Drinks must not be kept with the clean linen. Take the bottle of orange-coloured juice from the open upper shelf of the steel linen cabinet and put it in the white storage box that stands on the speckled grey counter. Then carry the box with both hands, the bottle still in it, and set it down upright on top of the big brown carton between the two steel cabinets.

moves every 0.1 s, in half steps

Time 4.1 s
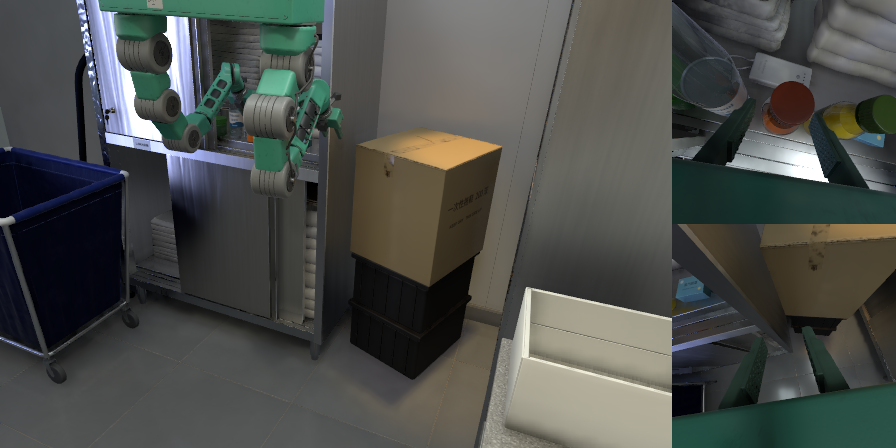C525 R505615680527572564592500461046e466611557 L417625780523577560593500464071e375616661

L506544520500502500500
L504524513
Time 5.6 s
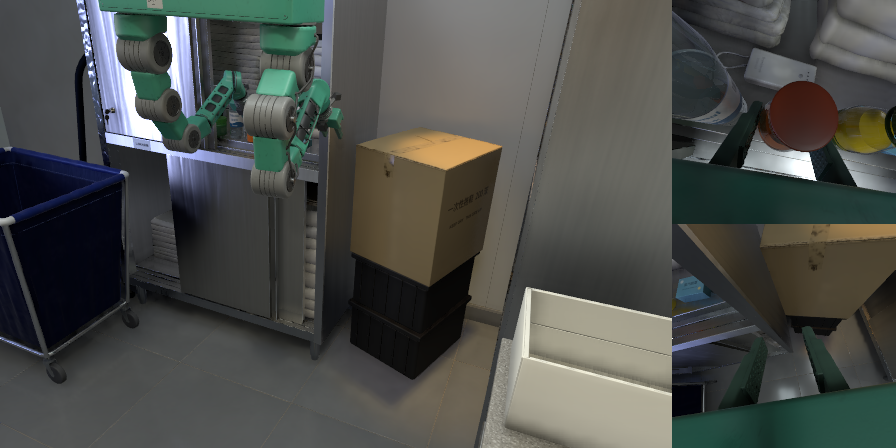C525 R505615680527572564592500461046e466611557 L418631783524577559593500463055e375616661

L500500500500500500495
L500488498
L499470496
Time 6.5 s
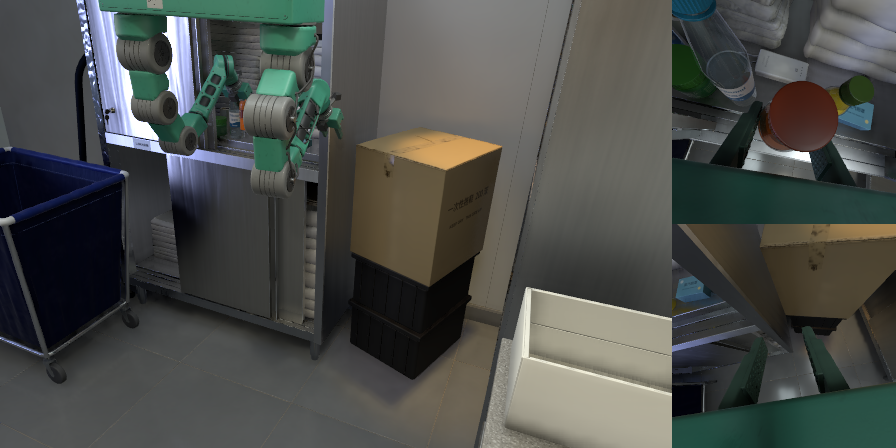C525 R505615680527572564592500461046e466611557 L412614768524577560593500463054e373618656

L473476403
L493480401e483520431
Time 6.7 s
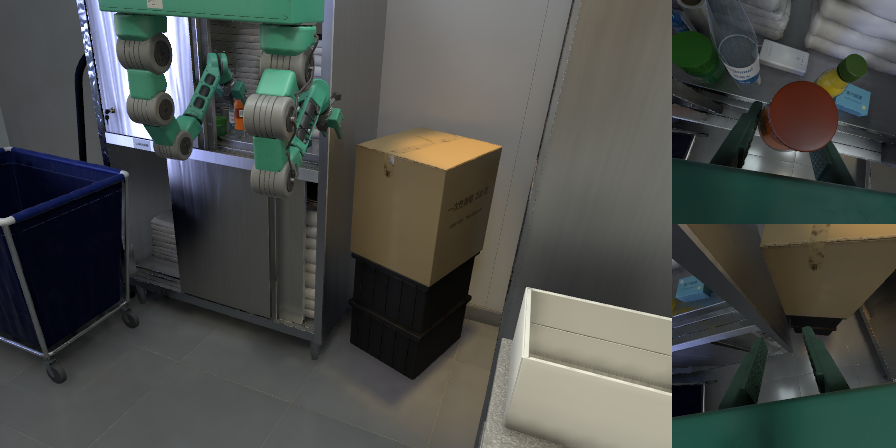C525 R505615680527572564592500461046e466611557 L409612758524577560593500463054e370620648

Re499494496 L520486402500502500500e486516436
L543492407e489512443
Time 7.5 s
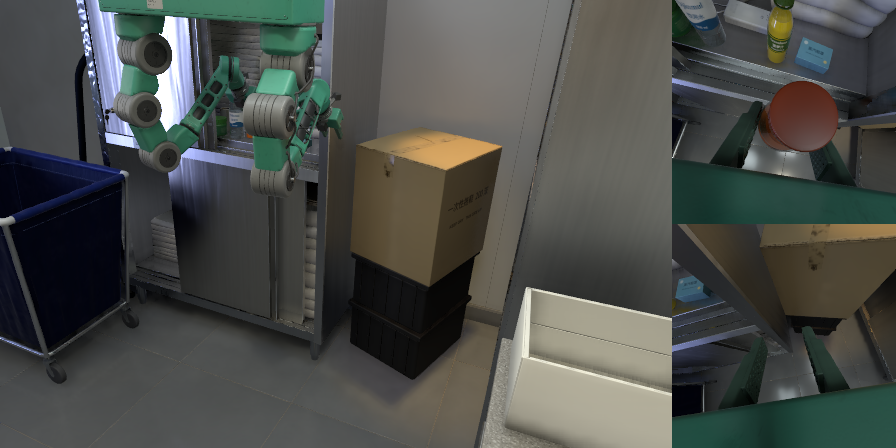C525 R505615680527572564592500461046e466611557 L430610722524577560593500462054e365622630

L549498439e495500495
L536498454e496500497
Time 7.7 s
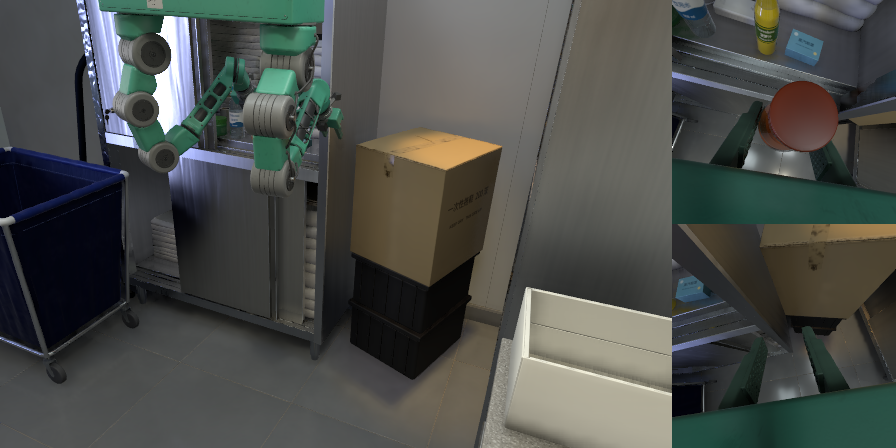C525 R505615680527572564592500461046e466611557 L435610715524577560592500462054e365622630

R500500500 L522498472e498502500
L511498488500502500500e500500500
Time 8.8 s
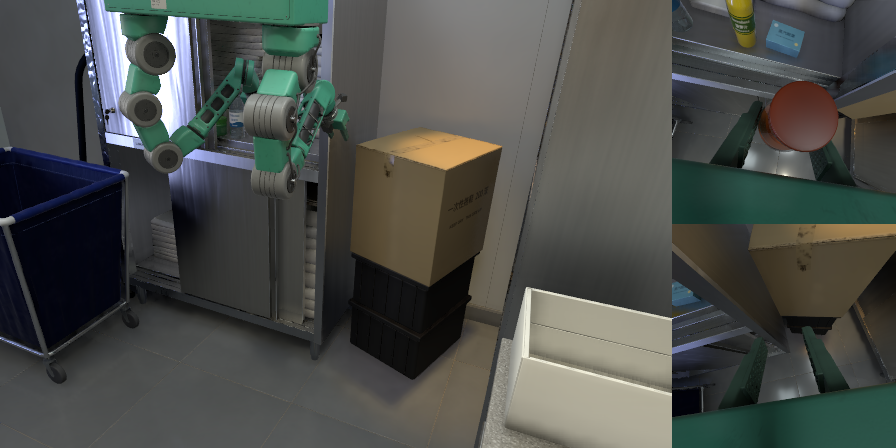C525 R512615674530572563590500457046e467611553 L447610709527577558590500457054e370622630

B501477463
B501473456
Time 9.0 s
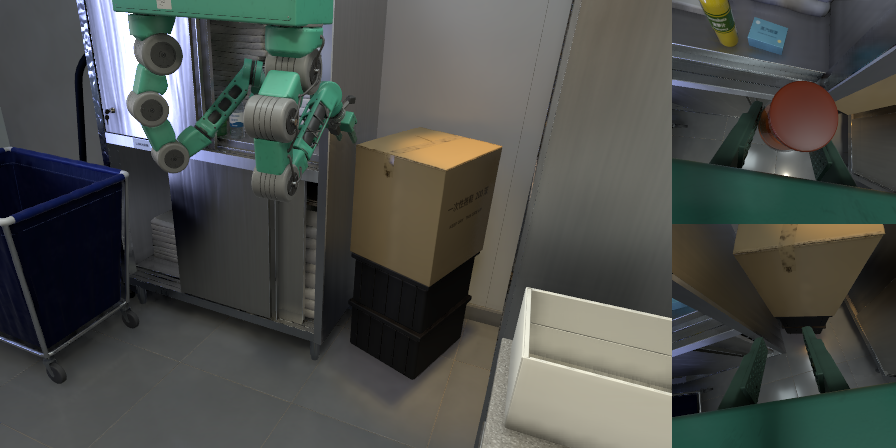C525 R520615668533572561588500452046e469611549 L457610706530577557588500452054e376622631

B501469450
B502465445
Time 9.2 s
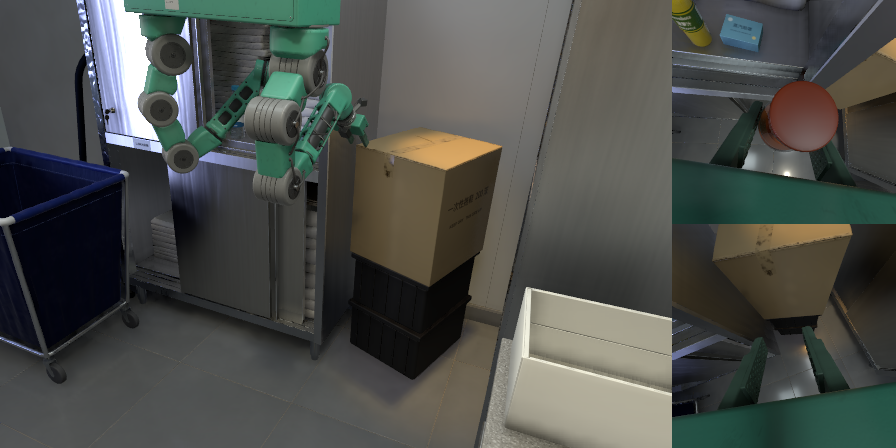C525 R530615658538572558584500446046e470611543 L470610700534577554584500446054e384622632

B502462440
B501459435
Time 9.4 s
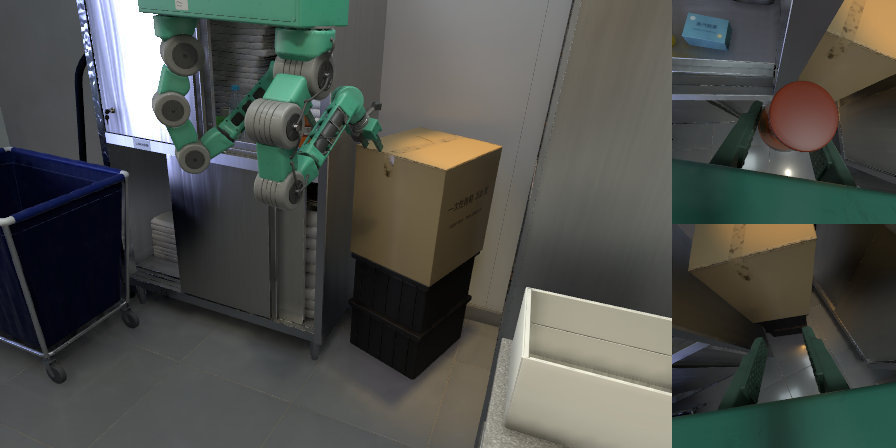C525 R542615645543572555579500439046e472611536 L486610693539577551579500439054e394622632

B501457429
B501455427
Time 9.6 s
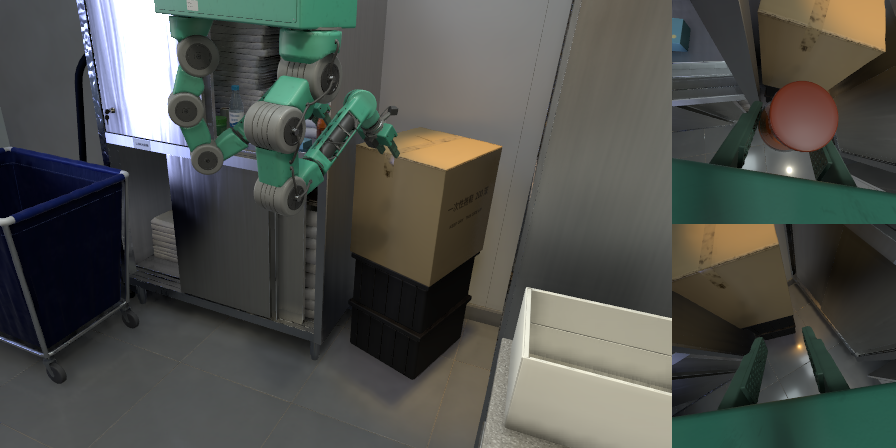C525 R554615628548572550572500431046e473611527 L503610681544577546572500431054e406622632

B501453424
B500450421
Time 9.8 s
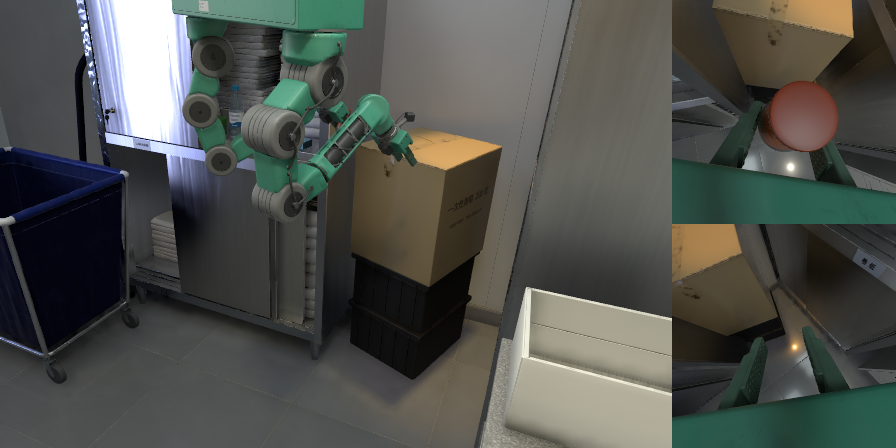C525 R566615609553572544564500423046e474611518 L521610668549577541564500423054e418622629

B500449418
B501448416
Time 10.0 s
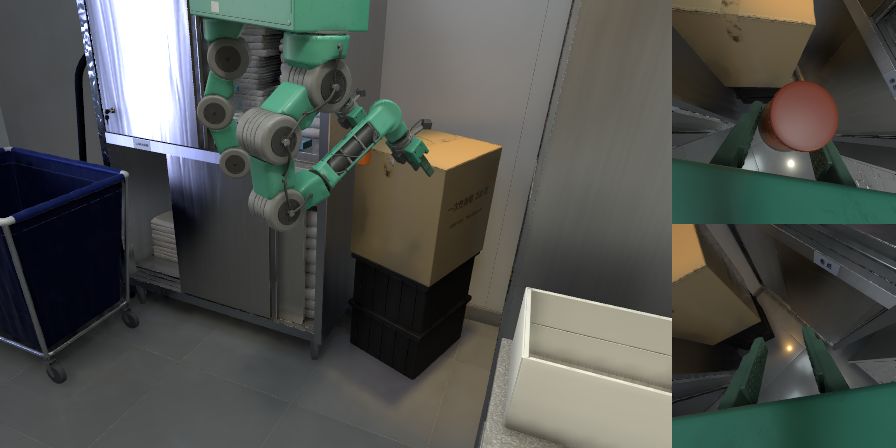C525 R575615587558572537554500416046e473611508 L538610651554577535554500416054e431622625

B501447414
B501447415
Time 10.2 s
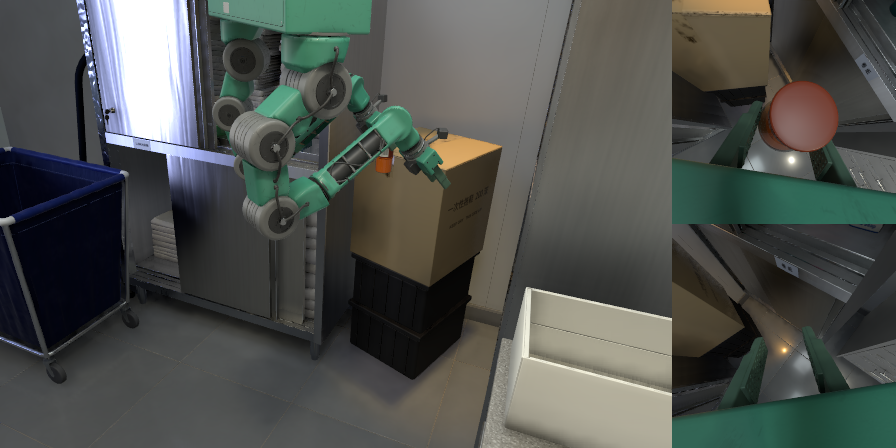C525 R582615563563572530542500409046e470611498 L554610631558577528542500409054e444622619

B500447415
B500448416
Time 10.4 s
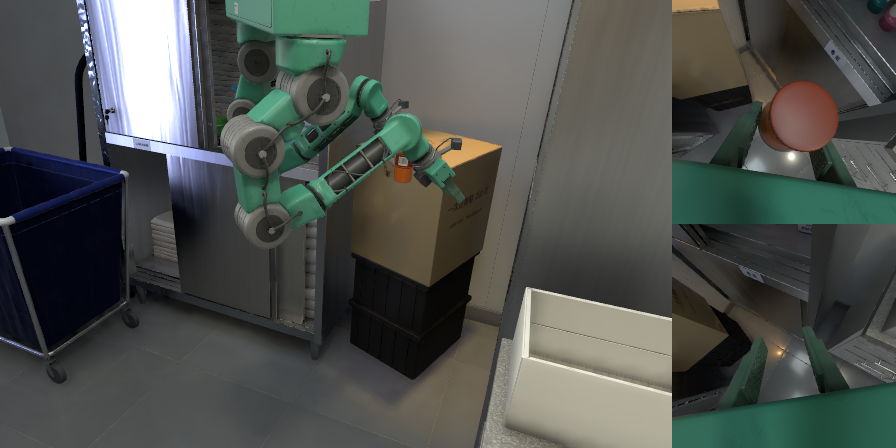C525 R586615538566572521530500405046e467611488 L566610609561577520530500405054e457622611

B500449417
B501449418
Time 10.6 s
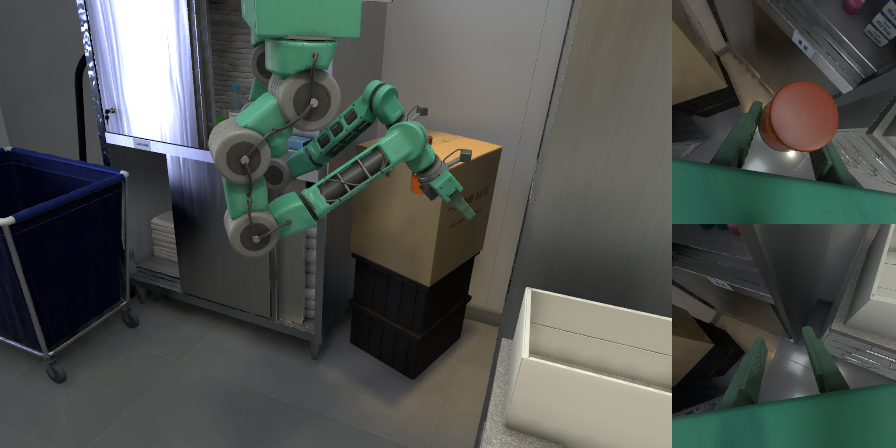C525 R586615513568572513518500402046e462611478 L576610586563577512518500402054e467622602

B501451421
B501453425
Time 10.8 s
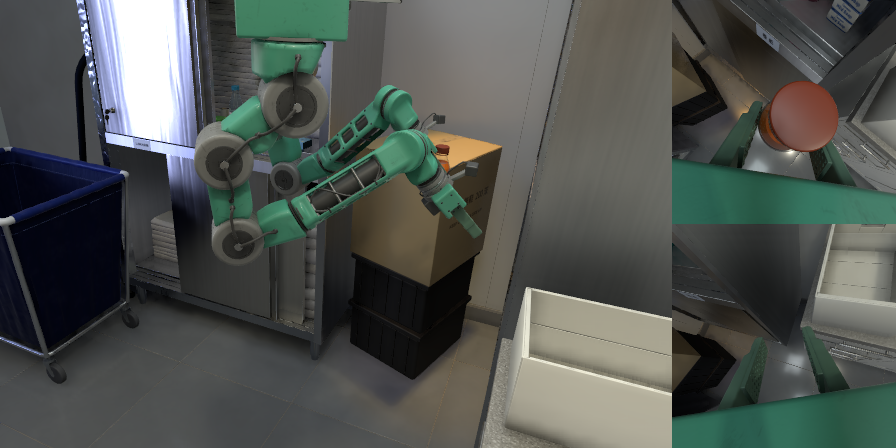C525 R584615490569572505506500400046e456611470 L583610563564577504506500400054e477622593

B501455428
B501457431
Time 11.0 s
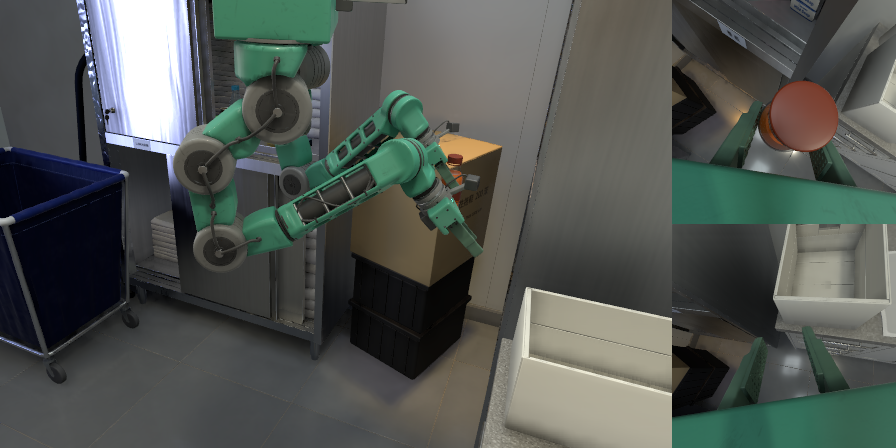C525 R579615469569572497495500400046e450611463 L586610542564577497495500400054e484622583

B501461436
B501464441
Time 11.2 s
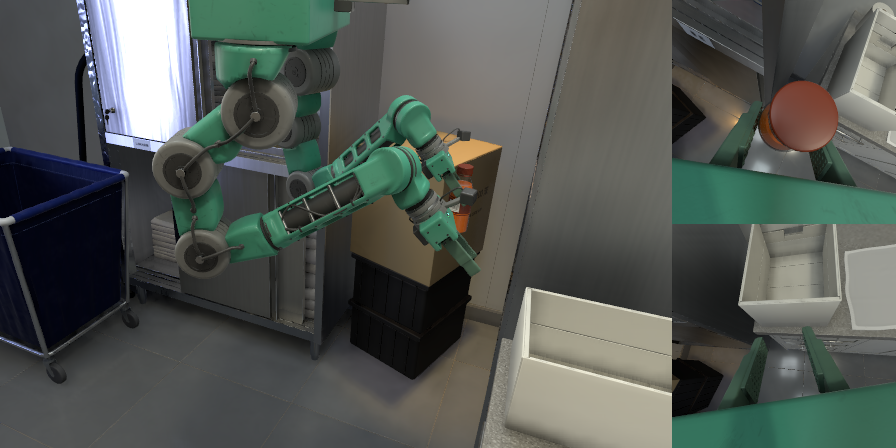C525 R573615450569572490486500401046e444611458 L587610523564577491486500401054e490622573

B501467447
B502470452
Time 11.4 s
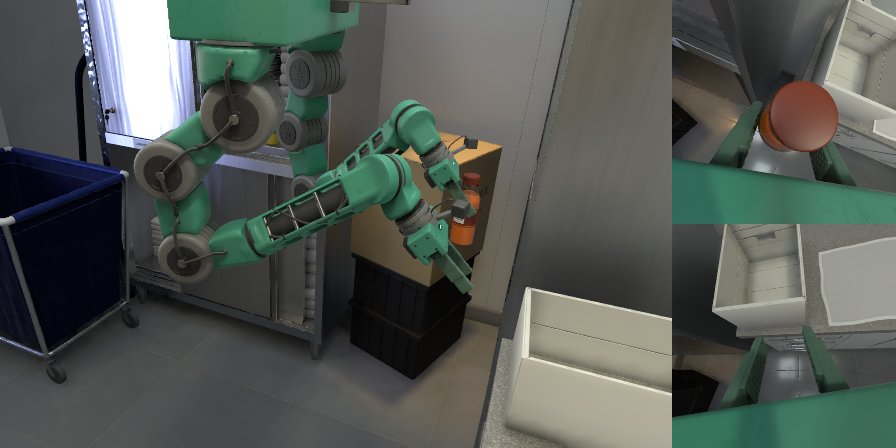C525 R567615436568572485478500403046e439611454 L586610507563577486478500403054e493622565

B502474458
B501478464
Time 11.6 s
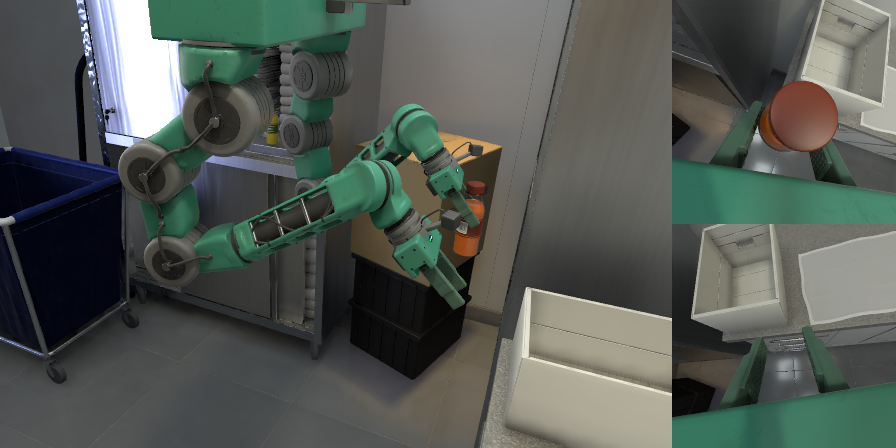C525 R561615424567572480471500404046e435611451 L585610494562577482471500404054e496622558

B501482471
B501486478
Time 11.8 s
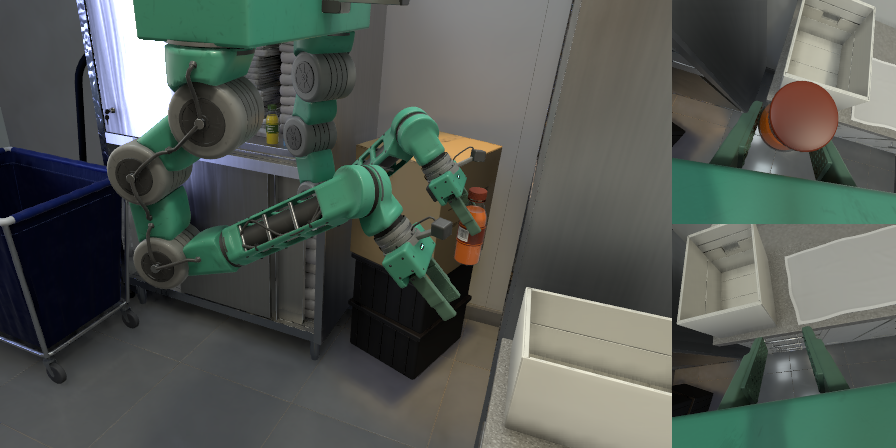C525 R556615417565572477467500406046e431611449 L584610485561577479467500406054e498622554

B501491485
B500496492
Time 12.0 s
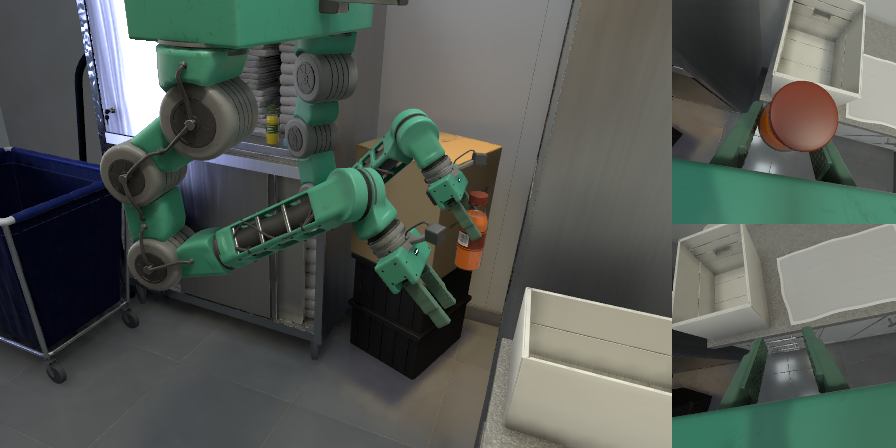C525 R554615412565572475464500407046e429611448 L583610480560577477464500407054e499622551

hold
hold
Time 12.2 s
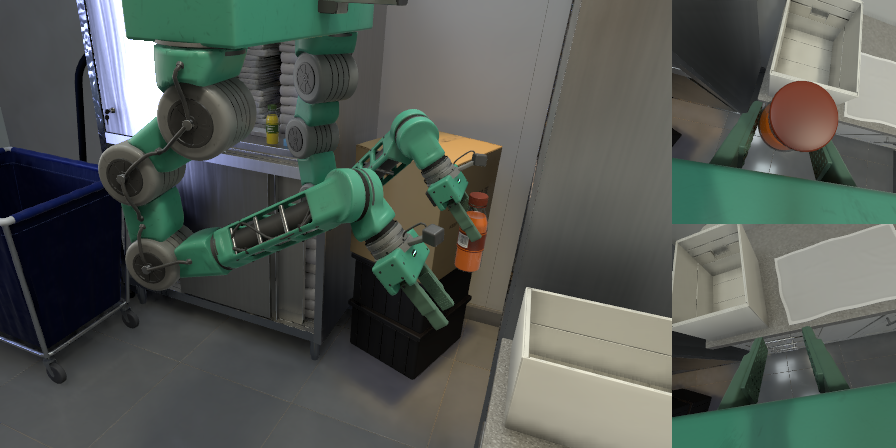C525 R553615412565572475464500407046e429611448 L583610480560577477464500407054e499622551

hold
hold
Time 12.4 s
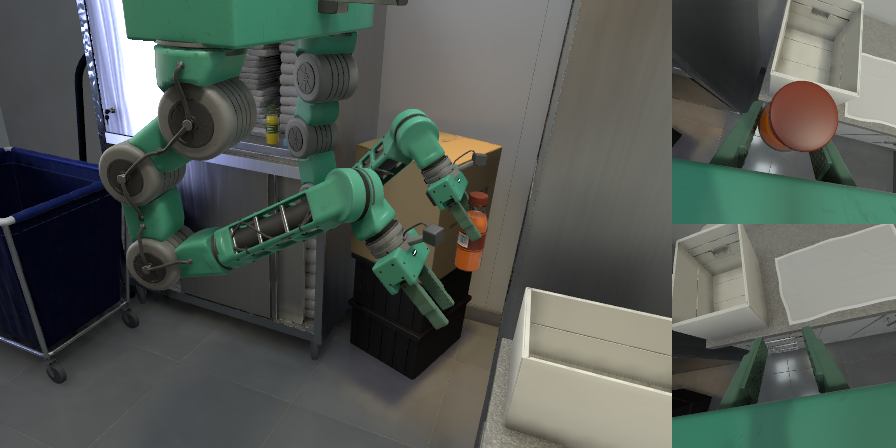C525 R553615412565572475464500407046e429611448 L583610480560577477464500407054e499622551

hold
L517498487
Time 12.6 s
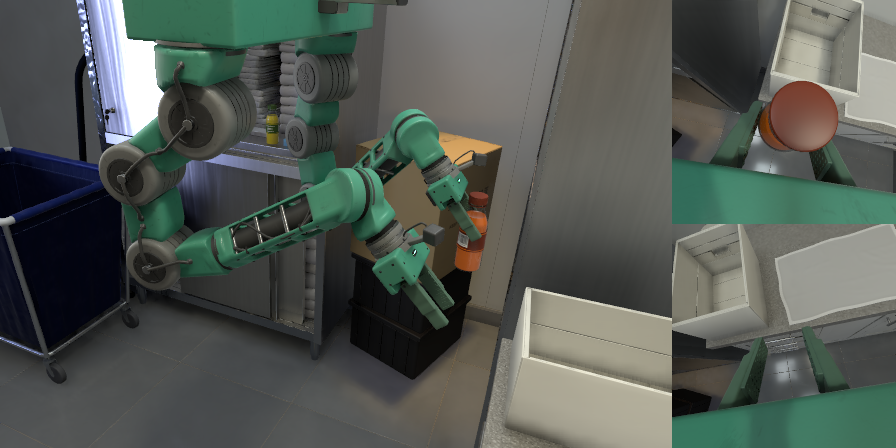C525 R553615412565572475464500407046e429611448 L583610480560577477464500407054e499622551

L537498471
L559496453
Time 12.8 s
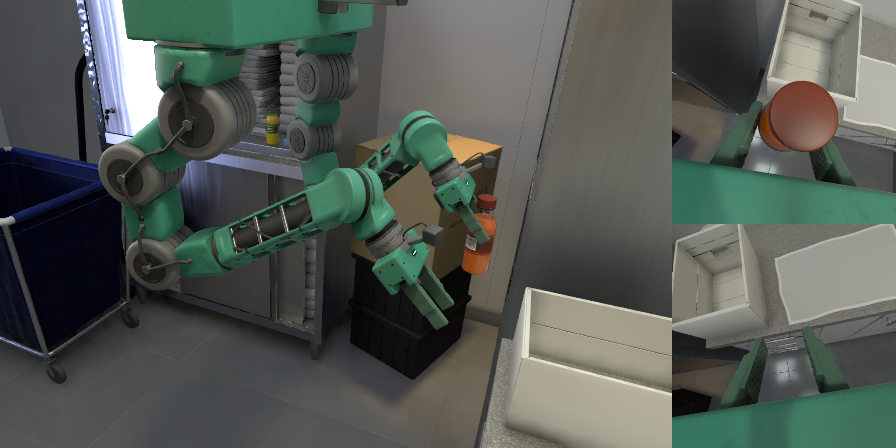C525 R553615412565572475464500407046e429611448 L588610476560577477464500407054e501622547

L571498441
L581498433
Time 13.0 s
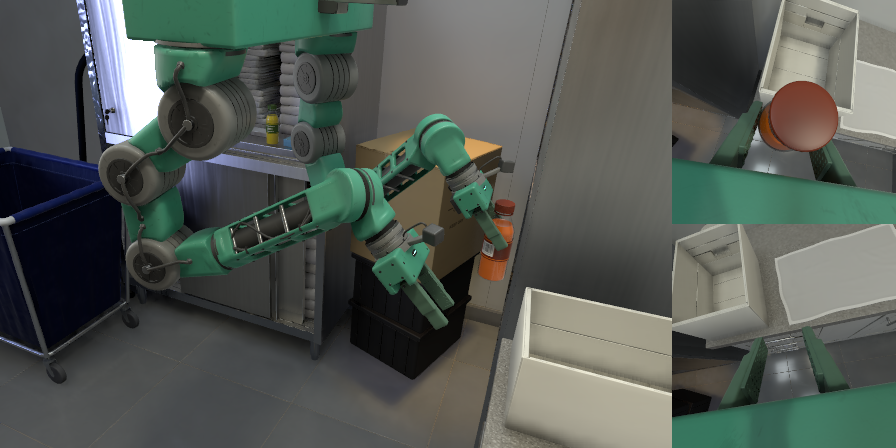C525 R553615412565572475464500407046e429611448 L595611470560577477464500407054e507621541

L584498429
L586496430
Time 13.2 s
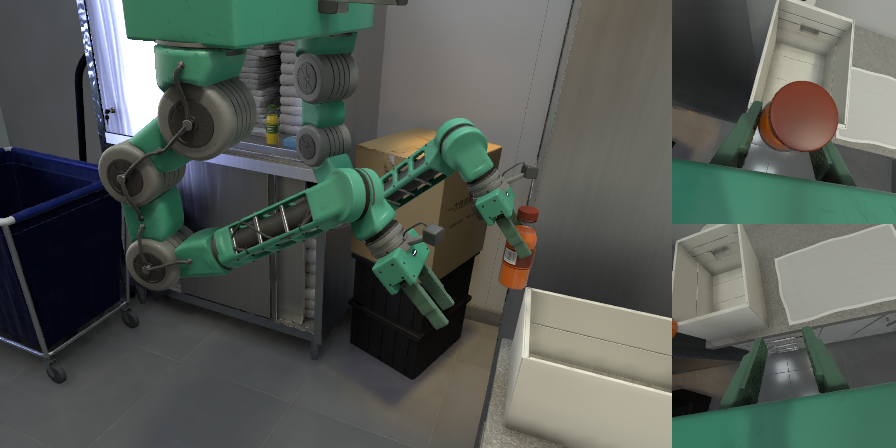C525 R553615412565572475464500407046e429611448 L604610462560577477464500407054e514619534

L586498428
L586502428
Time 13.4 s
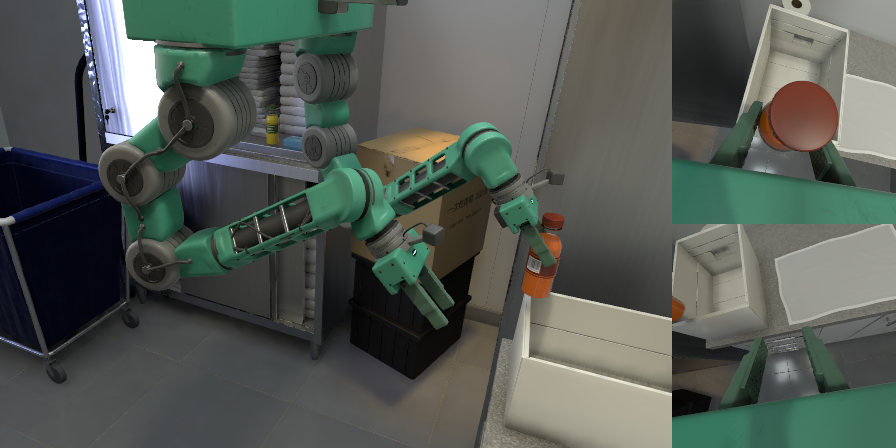C525 R553615412565572475464500407046e429611448 L613610455560577477464500407054e520616528

L586510430500498500500
L583524433
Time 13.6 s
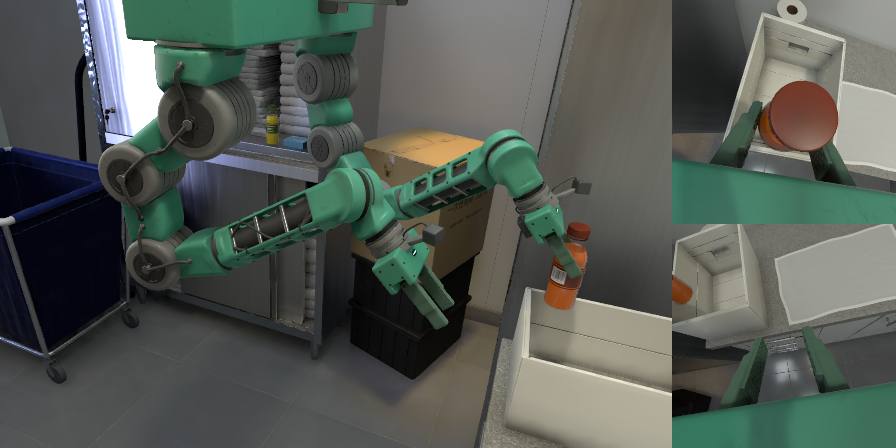C525 R553615412565572475464500407046e429611448 L622612448560577478465501406054e526612522

L580540437
L568562446498500498500
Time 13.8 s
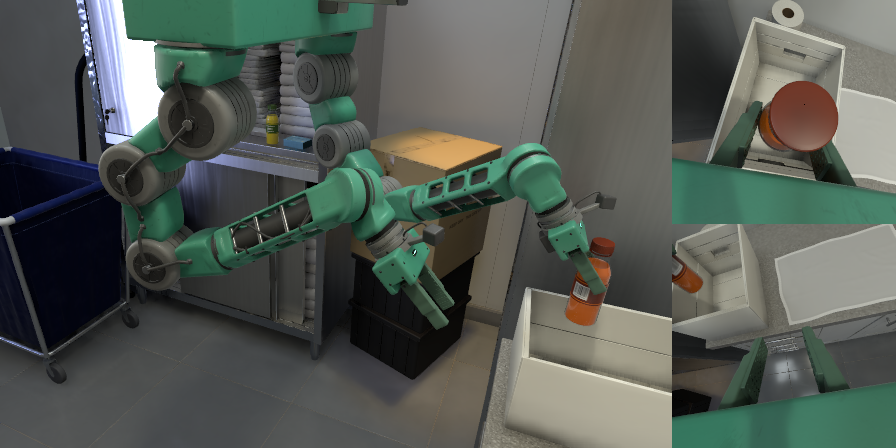C525 R553615412565572475464500407046e429611448 L631617441560577478465501406054e531608517

L555580458
L538598475
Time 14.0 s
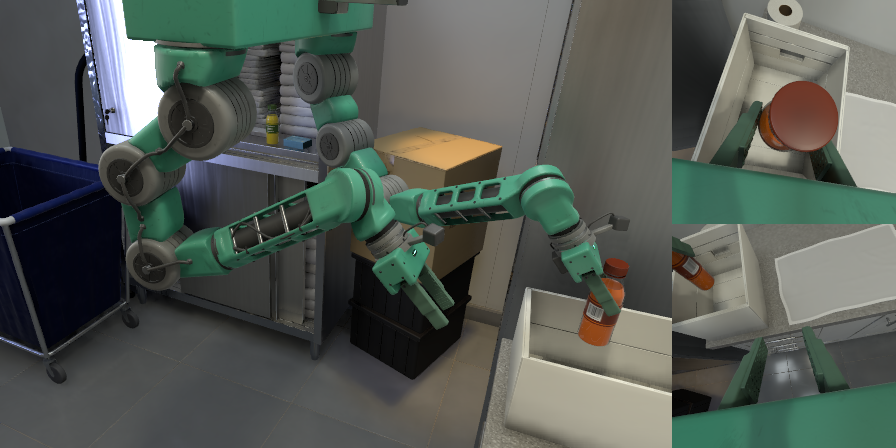C525 R553615412565572475464500407046e429611448 L636626438560577478465500406054e534606515

L525606487
L516608493
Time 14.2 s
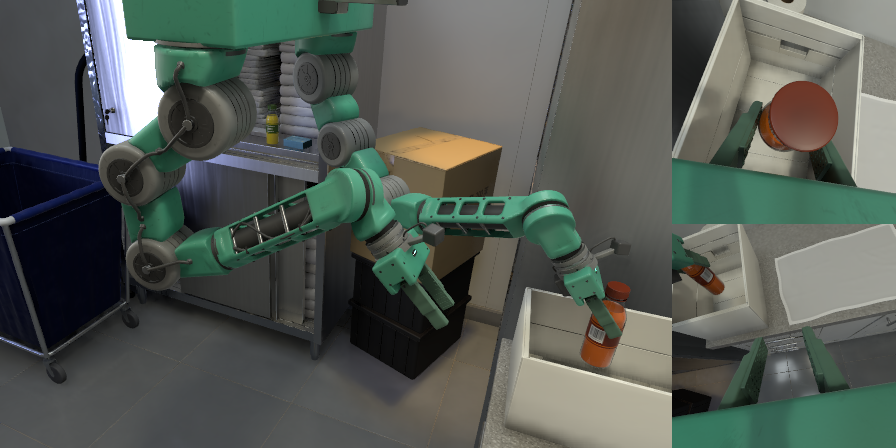C525 R553615412565572475464500407046e429611448 L638637437560577478465500406054e534607516

L513606495
L509594496
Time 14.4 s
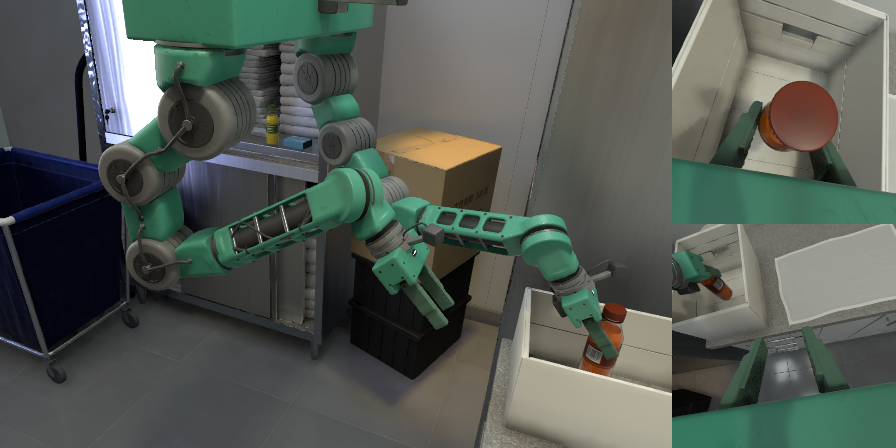C525 R553615412565572475464500407046e429611448 L640648436560577478465500406054e534607516

L505578497
L502562500
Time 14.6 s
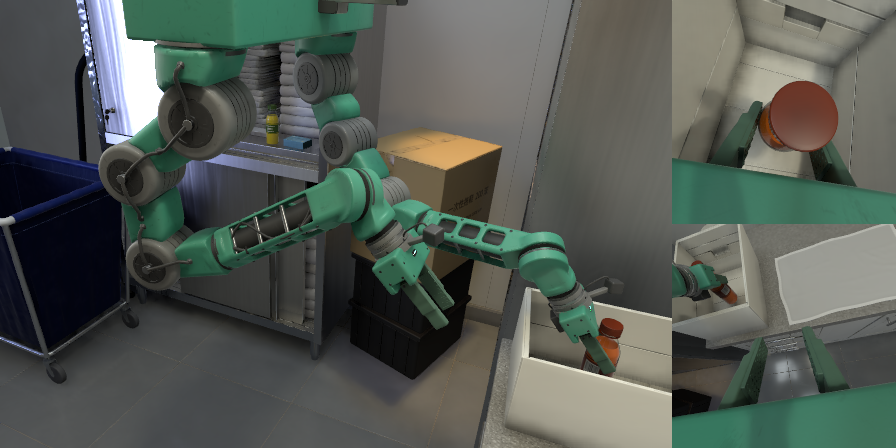C525 R553615412565572475464500407046e429611448 L640656436560577478465500406054e534608516

L500548500
L500524500
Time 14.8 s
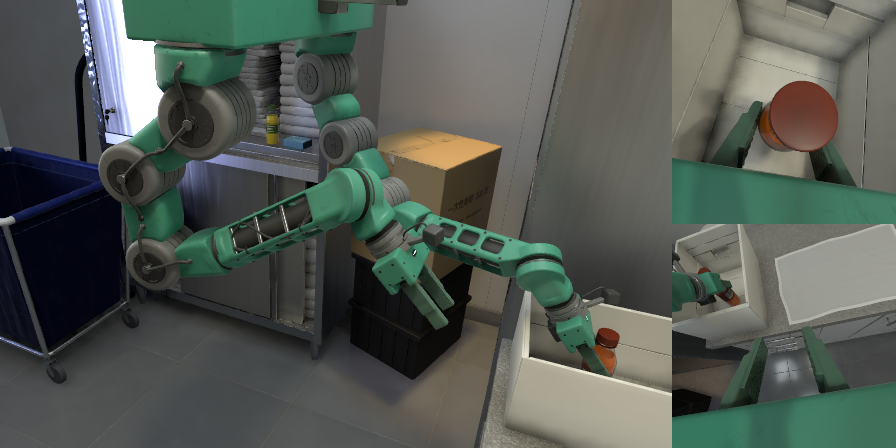C525 R553615412565572475464500407046e429611448 L640660436560577478465500406054e534608516

hold
hold
hold
